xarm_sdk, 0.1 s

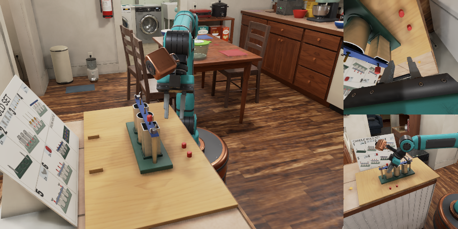R 806 -87 160, 54 -7 -84, 12 99 0, 35. Base. Camera 1549 -105 537, -89 1 -45, 2 100 -1
arm.set_servo_cartesian([806.3, -86.8, 160.2, -179.8, 33.1, 173.1])
arm.set_gripper_position(270)
base.move(0.0, 0.0, 0.0)

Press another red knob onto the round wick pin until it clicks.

arm.set_servo_cartesian([803.0, -49.2, 103.0, -179.7, 32.6, 175.6])
base.move(0.2, 0.0, 0.0)
